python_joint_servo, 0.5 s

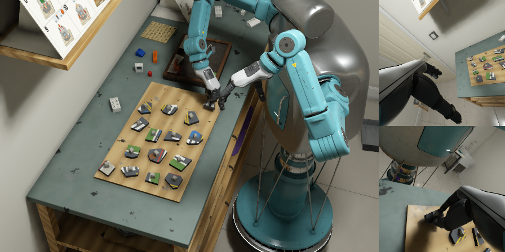R joints 106 53 -119 121 -65 43 119, 346 -146 56, 0 0 -100, -34 94 0, 4, tips 15 33 124, 16 60 125, 6 44 73. L joints 135 61 -64 107 98 -115 48, 388 310 475, 0 0 -100, -100 0 0, 96, tips 15 12 123, 21 -106 124, 4 -106 125. Torso joints 274. Base. Camera 781 1353 1509, -16 -68 -72, -98 21 2
right.servo_j([1.843, 0.927, -2.084, 2.113, -1.127, 0.759, 2.071])
right.gripper.move(0.004)
right.move_thumb(0.015, 0.033, 0.124)
right.move_index(0.016, 0.060, 0.125)
right.move_middle(0.006, 0.044, 0.073)
left.servo_j([2.352, 1.070, -1.110, 1.876, 1.707, -1.999, 0.833])
left.gripper.move(0.096)
left.move_thumb(0.015, 0.012, 0.123)
left.move_index(0.021, -0.106, 0.124)
left.move_middle(0.004, -0.106, 0.125)
torso.move(0.274)
base.move(0.000, 0.000, 0.000)

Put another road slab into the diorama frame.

right.servo_j([1.940, 1.265, -2.026, 2.099, -1.001, 1.081, 1.819])
right.gripper.move(0.003)
right.move_thumb(0.015, 0.034, 0.124)
right.move_index(0.015, 0.059, 0.125)
right.move_middle(0.006, 0.044, 0.072)
